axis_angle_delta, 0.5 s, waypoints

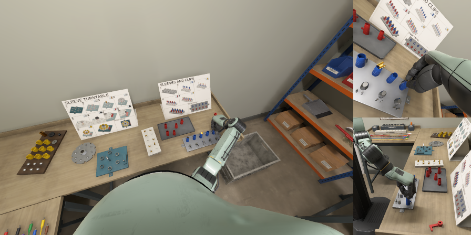R 527 -442 78, 6 -4 -100, 100 -6 6, 0, tips 20 46 149, 31 62 150, 8 61 151, -13 50 75. Base. Head -17 52. Camera 102 -23 884, 59 -18 -79, -29 -96 0

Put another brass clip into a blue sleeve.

position: -0.1 -0.2 -0.1; rotation: 1.00 0.00 0.00 2.2; thumb: -0.1 0.4 -0.1; index: 0.0 -0.1 0.0; middle: 0.0 -0.3 -0.1; ring: 0.0 0.0 0.0
base: 0.0 0.0 0.0
